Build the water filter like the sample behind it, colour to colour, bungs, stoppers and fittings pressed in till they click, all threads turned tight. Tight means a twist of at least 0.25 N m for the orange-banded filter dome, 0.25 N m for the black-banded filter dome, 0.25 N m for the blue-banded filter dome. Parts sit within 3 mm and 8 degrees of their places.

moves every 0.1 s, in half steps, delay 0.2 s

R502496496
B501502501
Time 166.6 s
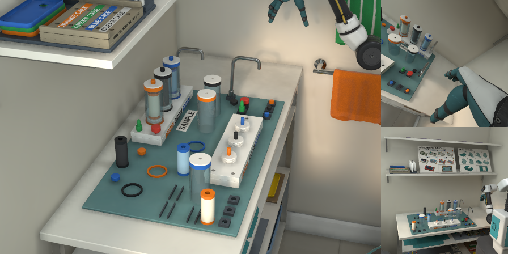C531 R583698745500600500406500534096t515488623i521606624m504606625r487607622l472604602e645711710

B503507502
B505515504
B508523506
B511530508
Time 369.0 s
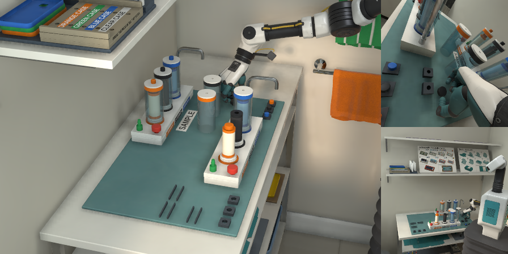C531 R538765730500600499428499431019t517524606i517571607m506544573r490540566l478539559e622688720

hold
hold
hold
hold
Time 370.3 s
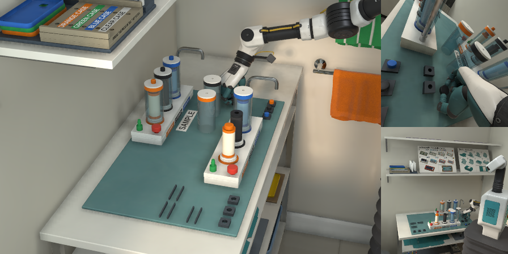C531 R538767729500600499428499431010t517529606i518565607m506544572r490540564l479539557e622688719

R504426491i501493498m500500497r500500497l501501498
R505402485t501507498m500500497r500500497l500500498
R504388477500502500500m500500497l500500498
R503394460m500500497r500500497l500500498
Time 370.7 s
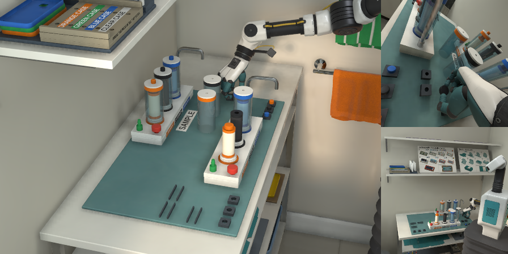C531 R538757729500600500428500431010t518529606i518565608m507544568r491540561l479540555e629684729

R499408434500504500500
R500426412500506500500t500507497m500501498r499501498l500501498
R498434401500508500500
R498440396498508499500
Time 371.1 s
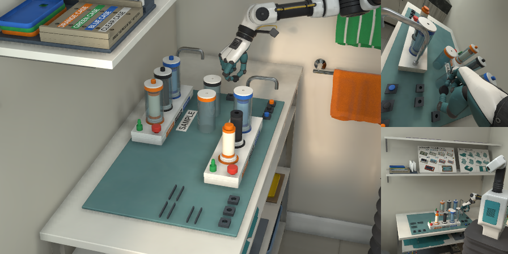C531 R538739722500600500427500432010t518529607i518565608m507544565r491540558l479540553e633677737

R496442397498506499500m500501499r500502499l500501499
R496442397500506500500
R498444396500506500500
R497454394499508502500
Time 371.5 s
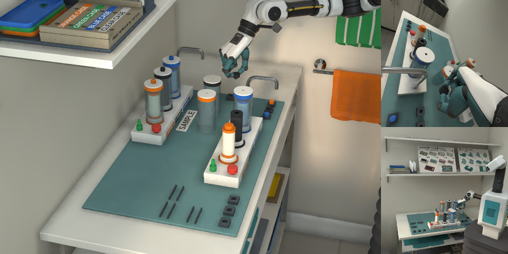C531 R537726699500600500423500436011t517529606i517565608m506545563r490541557l478541551e632682733

R497472389499508502500
R497494385500508500500
R497512385500508500500
R497526394500506500500
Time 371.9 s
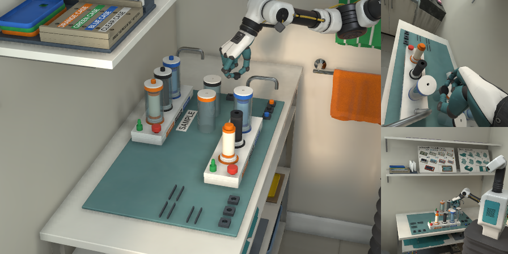C531 R536719678499600500420499440011t517529606i517565608m506545563r490542556l478542551e627697714

R499540405500506500500
R500540428
R502532452500504500500
R501518474
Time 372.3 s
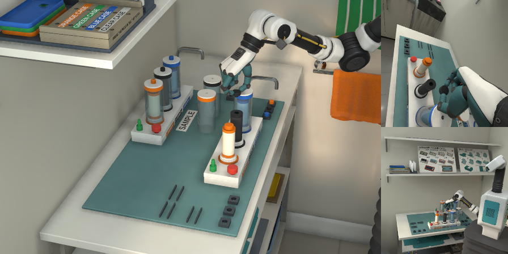C531 R535725658500600499417500444011t517529606i517565608m506545563r490542556l478542551e626707689

hold
hold
hold
hold
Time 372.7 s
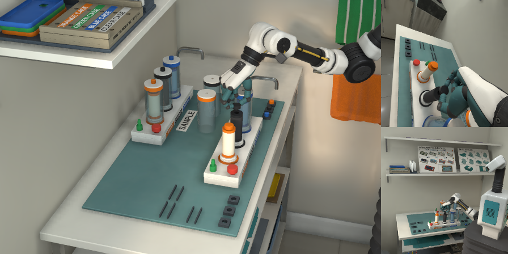C531 R535729653500600500416500445011t517529606i517565608m506545563r490542556l478542551e627708685

hold
R503498499
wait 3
R504500500
R506504501
R506506501
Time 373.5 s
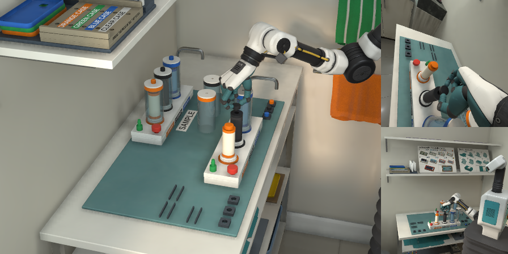C531 R535729653500600499416499445011t517529606i517565608m506545563r490542556l478542551e627708685

R504508500
R503510499
R503510499
hold
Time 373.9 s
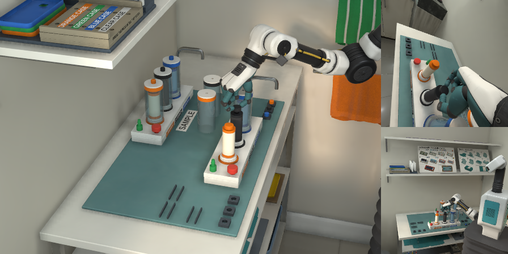C531 R535732654500600499416499445011t517529606i517565608m506545563r490542556l478542551e628709685

hold
R503502499
hold
hold
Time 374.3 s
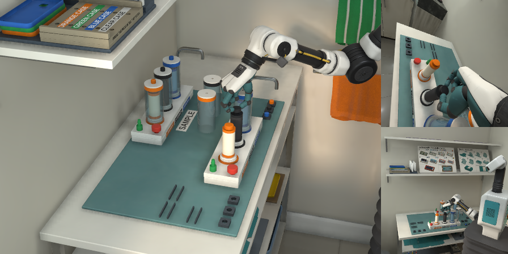C531 R535732654499600499416499445011t517529606i517565608m506545563r490542556l478542551e628709685

R503504499t501515493i503486493m500499501r500500501l500499501
R503508499t503526485i505477485m500499502
R503512499t505532479i507471479m500499501l500500501
R503516497i506471478r500501499
R505520498t505532479m500501499l500501499
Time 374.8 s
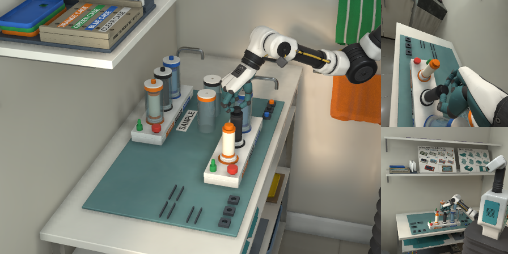C531 R535732654499600499416499445010t517529606i518565608m507544564r490542557l478541552e628709685

R504522500t504532479i507470478
R504524500m500501499
R503528499
R503524499
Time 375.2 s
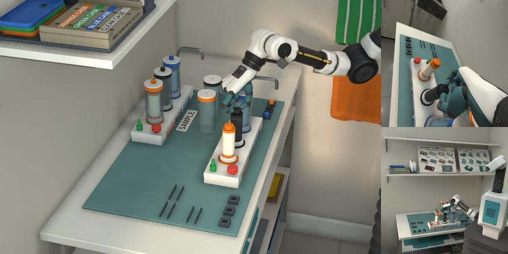C531 R535733654498600499416498445010t518531605i518567607m506545564r490543556l478542551e629709686

R504528500
R504532500
R503536499
R503540499t504529483i507467480
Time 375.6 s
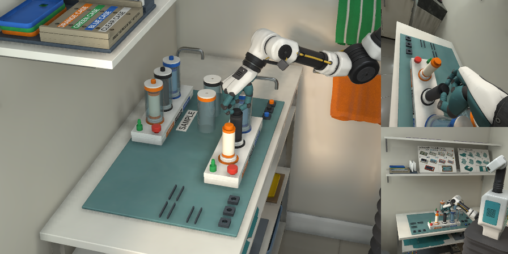C531 R536734654498600499417497445010t518532604i517568606m506545563r490543556l478542551e629710686

R504542500
R497500497501500498500
R497500497502500496500
R495502496502500496500
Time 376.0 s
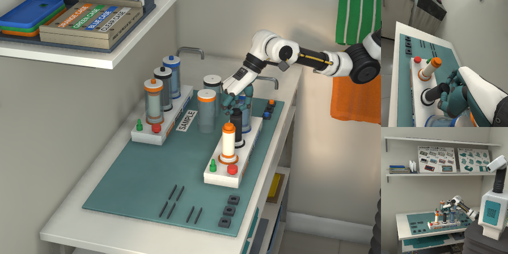C531 R536735654497600499417496445010t518533603i517570605m506545563r490543556l478542551e630710686

Ri507465478m500500499
hold
hold
hold
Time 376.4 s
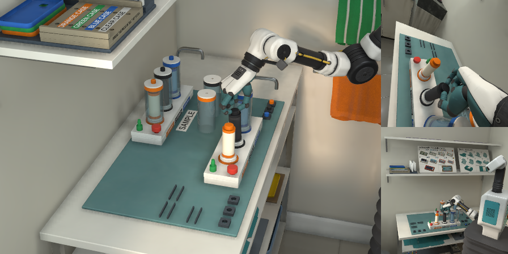C531 R535734654498600499417498445009t518534604i517570607m506545563r490543556l478542551e629709686

R501502498502500496500t502519490i504475488
R500498500t501505498i501493498
Rt500499500i500501500
R500494500t500497501i499505500
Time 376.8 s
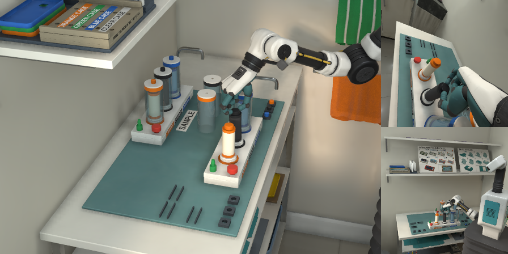C531 R535734654499600500417499445009t518533605i518569607m507545562r490543556l478542551e628709685

R502484501t499493500i498508500m500500501r500500501l500500501
R500470504500502500500t497483501i497513505m500499505r500497503l501498504
R496452524500504500500t497485501i498506501m500499506r500498506l500499503
R490440548500508500500t499490501i499502499m500500506r500499504l500499504
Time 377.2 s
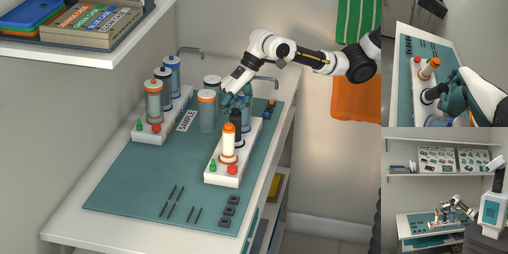C531 R535732654500600500417500445016t517529606i517575607m507545563r490543556l478542551e628709686

R484448576500512500500m500500506r500500503l500500502
R478468593500516500500m500499505r500500502l501498504
R475490605500518500500i500499500m500499504
R474500607500518500500r500500502l501499503
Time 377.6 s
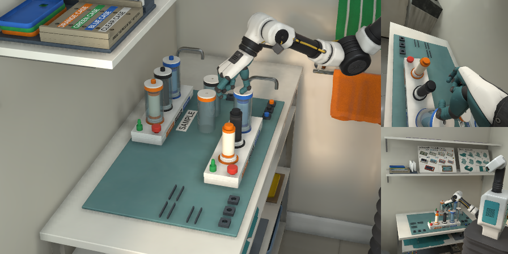C531 R532723666500600500413500450031t516516607i516579608m507545571r490541562l478540556e624703699

R476510608500516500500r500500502
R475514605500516500500m500500501
R475518605502518501500t500499500r500500502l500500501
R476518603502518501500
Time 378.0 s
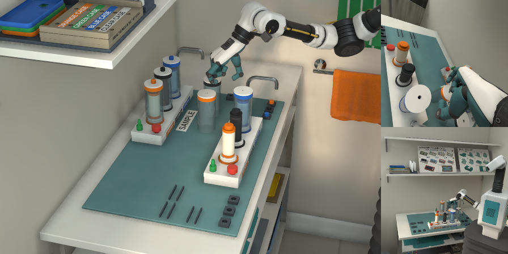C531 R527724687500600500408500461030t516516607i516578608m506544573r490541564l479539559e625695714

R478518598502516501500
R480514590500514500500
R484508565500512500500
R491504540502508501500
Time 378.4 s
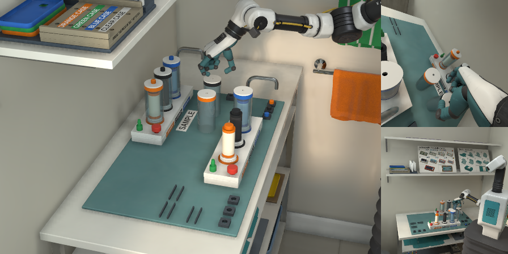C531 R522728708500600500404500472030t516515607i516578608m506544574r490541566l479539560e624689720

R497500516
hold
hold
hold
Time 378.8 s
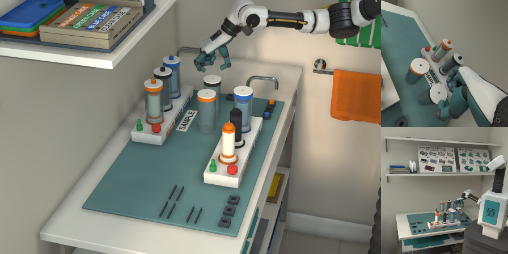C531 R519730716500600500403500477030t516515607i516578608m506544574r490541566l479539560e623688720

hold
Rt500500501i500501502m500500501
Rt502496508i500507510m499501512
Rt502487515i502517516m498512533
Rt500478515i504523514m499541547
Rt498477509i507518507m500555538
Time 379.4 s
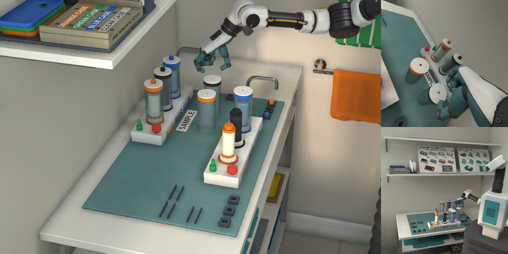C531 R519730715500600500403500476039t517511615i516586618m506544588r490541566l479539560e623688720

Rt500484502i506509501m502548520
Rt499493499i504503499m502530503
R503496499
hold
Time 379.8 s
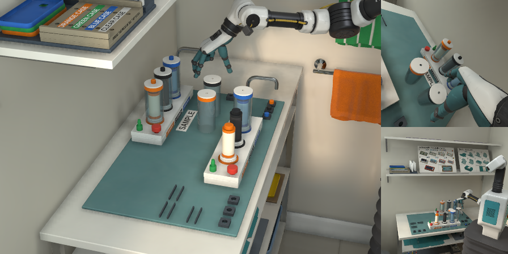C531 R520730715500600500403500476096t516488623i523605625m506601627r490541566l479539560e623688720

R503498499t499513501i501486501m500489499
R503502499499500502500t499511501i500485501m500488500
R503508499t500513501i500487501m500488500
R503514499t500504500
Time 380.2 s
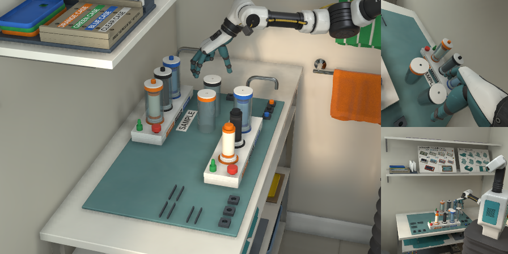C531 R519730716500600500403500476090t515494624i524598625m507600625r490541566l479539560e623688720

R503518497t500505500i500497500
R503522497t501519500i500490500m500491499r500500498l500500498
R503524499t500508500i500497500m500496500r500499500l500500499
R501522498t500497500i500503500m500499500l500500501
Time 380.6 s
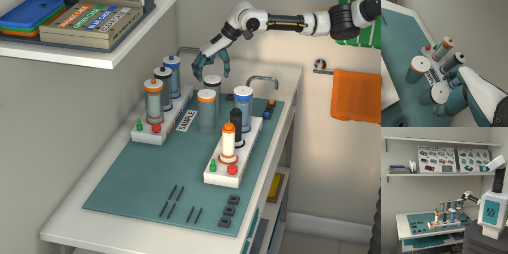C531 R520734715500600500403500476068t515506625i523587625m507591625r490541565l479539559e623689719

R501518498l500500501
R503512499
R503506499
hold
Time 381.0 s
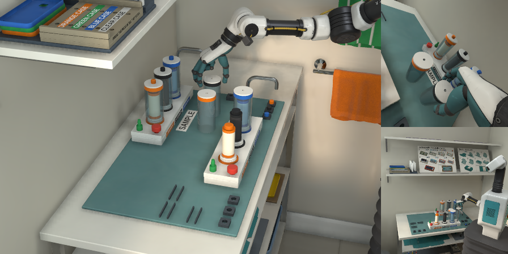C531 R519739716500600500403500476071t515504625i523590625m507590625r490540566l478539560e623691717

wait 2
Rt500511500i500488500m500488500
hold
Rt500510500i500489500m500488500
Rt500510500i500488500m500499500
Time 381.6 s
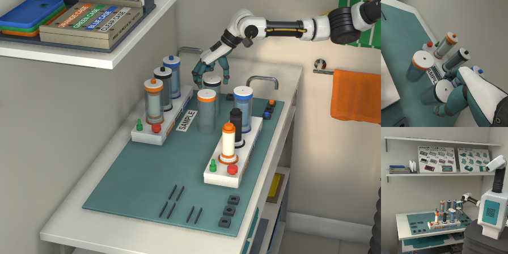C531 R519740716500600500403500476062t515508625i524585626m507584625r490540566l478539559e623691717

Rt500504500i500498500m500498500
Rt501515498i499494499m500493498r500501498l501501498
Rt502525496i499490498m499487497r500500497
Rt502526495i499487498l501501497
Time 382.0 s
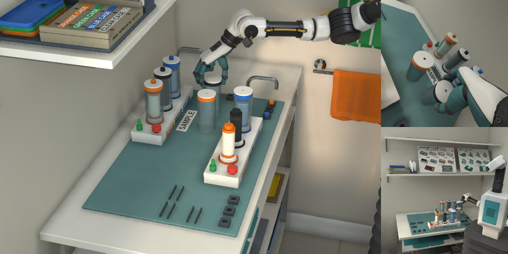C531 R519739715500600500403500476053t514511625i524579626m507580626r490540566l478539559e623691717

R504488495t502528494i499484497m499484496r500500497
R508474493500498500500m500484496r500500497l500500498
R515452485500490500500l500500498
R526428472500480500500t502528494r500500497l500500498
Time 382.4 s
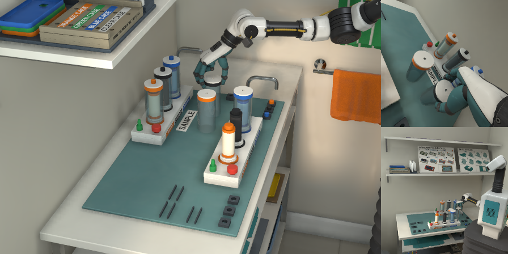C531 R520739715500600500403500476050t515514625i524579626m506579625r491540562l479540557e623691717

R535410461500470500500
R539398452500466500500t502529494r499501497l500501498
R539396447498464499500
R538396445498462499500
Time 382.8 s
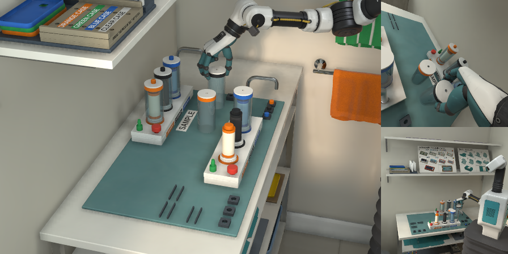C531 R524725710499600500407500462050t515513624i525578625m506578625r491540559l479540554e626684727

R534396443498460499500r500501499l500501498
R531396441500460500500
R529404436500458500500
R528416427498452499500i498485498r500501499
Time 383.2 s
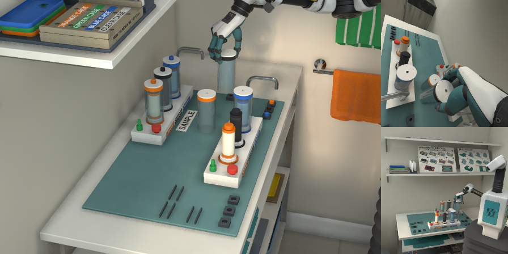C531 R531705699499600500420499440050t515513625i525578625m506578625r490541557l478542552e625674733

R526442413498446499500
R522472402500440500500
R514494395500436500500
R505502391500434500500
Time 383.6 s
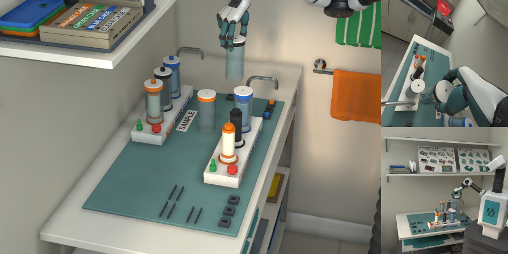C531 R536691684499600499445499417050t515513625i524578626m506578625r490542556l478542551e616678722

R497510394500438500500
R492522400500442500500
R491528422500454500500
R495526447500470500500
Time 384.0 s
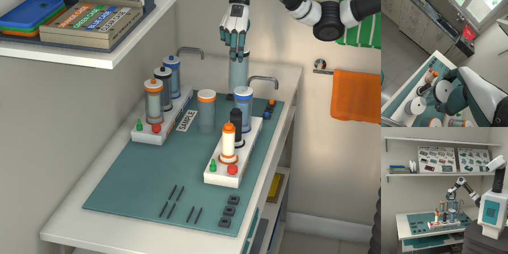C531 R536693663500600499486499401050t515513625i524578626m506578625r490542556l478542551e604683696

R499516473500484500500
R502506490
hold
hold
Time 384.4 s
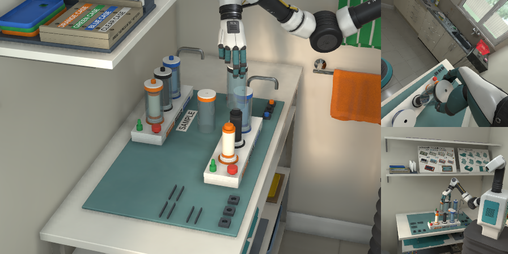C531 R535698653500600499505499400050t515513625i524578626m506578625r490542556l478542551e602683686

R503502497502500501500
R503508497
R505524498502500501500
R505538498
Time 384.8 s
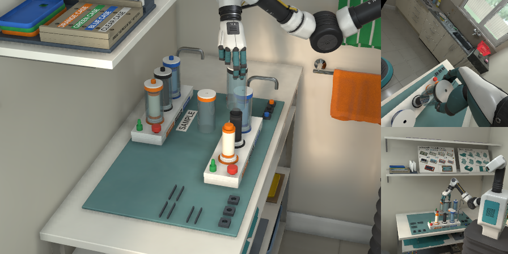C531 R535699653500600499506499400050t515513625i524578626m506578625r490542556l478542551e602684685

R505556498
R503566499
R503572499
R503572499t503529494i497485497m500486496r500501499
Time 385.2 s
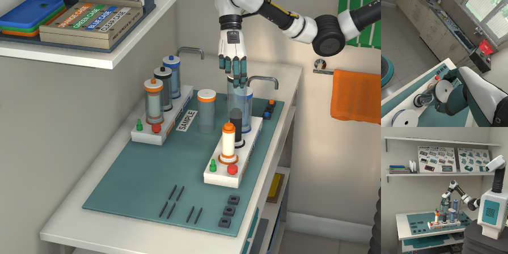C531 R535709653500600500506500400050t515513625i524578626m506578625r490542556l478542551e605688685

R503562499
R503550499501500503500
R503532499
R503520499
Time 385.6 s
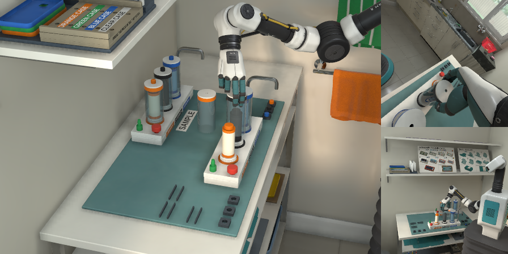C531 R535723653500600500506500400050t515513625i523578626m506578625r490543556l478542551e607692684

R503506499
hold
hold
R502498501500524500500
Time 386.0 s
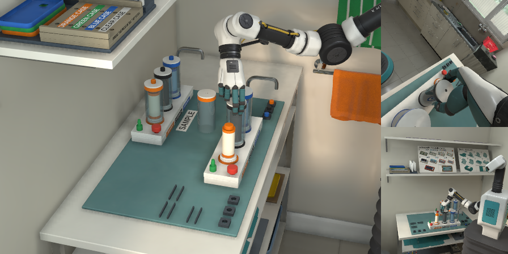C531 R535727653499600500506500400050t516513625i523578625m506578625r490543556l478542551e608692684

R502498501500552500500
R504498502500584500500
R504498502500604500500
R502498501499616502500
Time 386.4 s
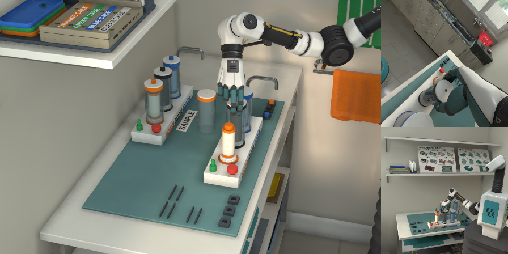C531 R535727653500600501483501401050t516513625i523578625m506578625r490543556l478542551e614698688

R503498499499620502500t501528494
R503498499499622502500
R503498499499620502500
R503498499499620502500
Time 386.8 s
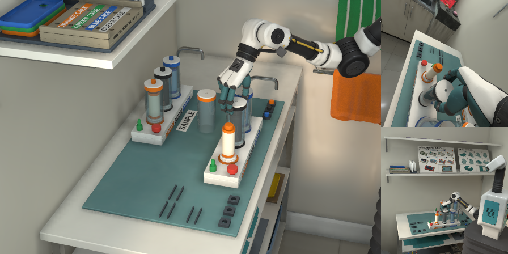C531 R535727653500600500419500442050t516513624i523579625m506578625r490543556l478542551e627708683

R502498501500620500500
R502498501502622501500
R503498499502622501500
R503498499502620501500
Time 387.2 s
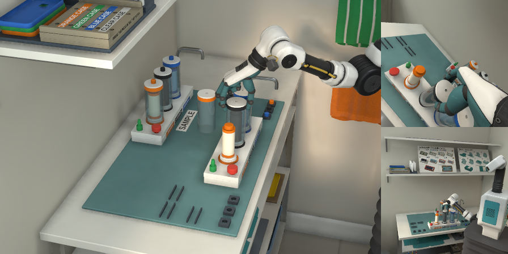C531 R535728653500600499402500520050t515513624i523578625m506578625r490543556l478542551e630710663

R503498499500622500500
R503498499500622500500
R503498499502620501500
R503498499502610501500
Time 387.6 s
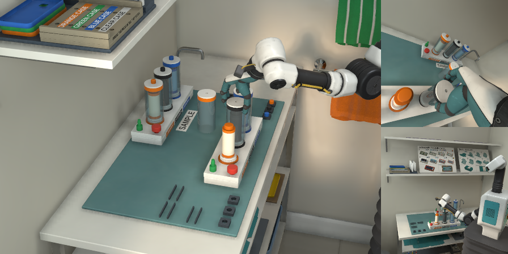C531 R535728653500600500440500580050t515513624i523578625m506578625r490543556l478542551e624704652

R503498499500594500500
R503496499500560500500
R503496499500526500500
hold
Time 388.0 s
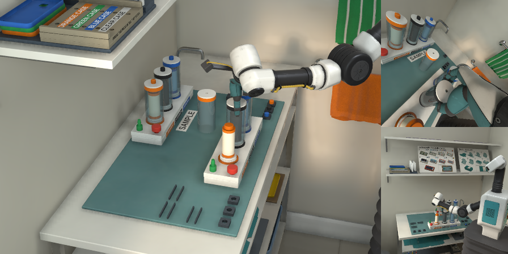C531 R535728653500600501517499599050t513513624i523578625m506578625r490543556l478542551e609686645

hold
R503498499500498500500t503523496i499488498m501488497
R503498499500496500500t501509499i499495499m500496499
R501498498500492500500t500499500i500501500m500501500
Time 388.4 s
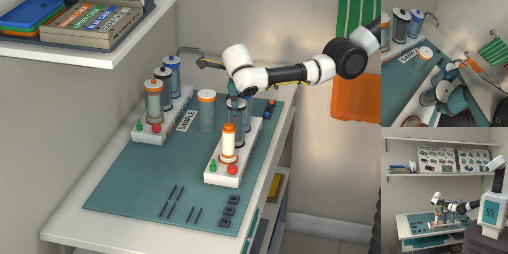C531 R535728653500600500522500598050t513513624i523578625m506578625r490543556l478542551e608686645

R501498498500486500500t500497500i500503500m500503500
R501498498500460500500t500496500i500505500m500505500
R503498497500432500500t501496500i500505500m500505500r500499502l500500502
R505498498500404500500t501498500r500498506l501498505
